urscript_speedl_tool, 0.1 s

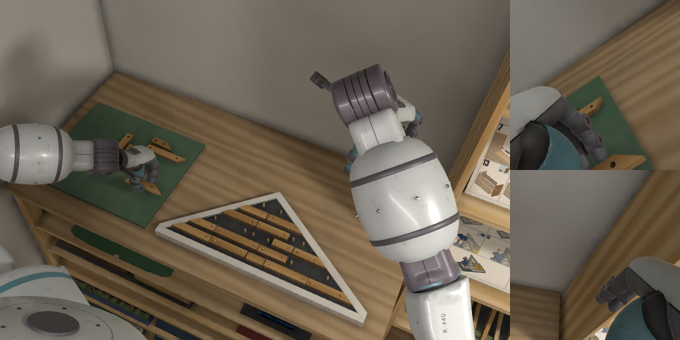R 265 822 727, 0 100 0, 78 0 62, 119, tips 21 -14 152, 30 130 154, 6 130 155. L -280 1326 1023, -1 100 0, -43 -1 -90, 19, tips 22 -38 153, 34 -78 155, 9 -77 155. Base. Camera 1391, 3 78 63, 100 -3 0

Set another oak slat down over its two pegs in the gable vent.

speedl(in_tool([0.000, 0.000, 0.000, 0.00, 0.00, 0.00]), a=5) # right
rq_move(0) # right
set_thumb([0.000, 0.000, 0.000]) # right
set_index([0.000, 0.000, 0.000]) # right
set_middle([0.000, 0.000, 0.000]) # right
speedl(in_tool([0.200, -0.067, -0.039, 0.00, 0.00, 0.00]), a=5) # left
rq_move(247) # left
set_thumb([0.000, 0.000, 0.000]) # left
set_index([0.000, 0.000, 0.000]) # left
set_middle([0.000, 0.000, 0.000]) # left
set_base([0.000, 0.000, 0.00])
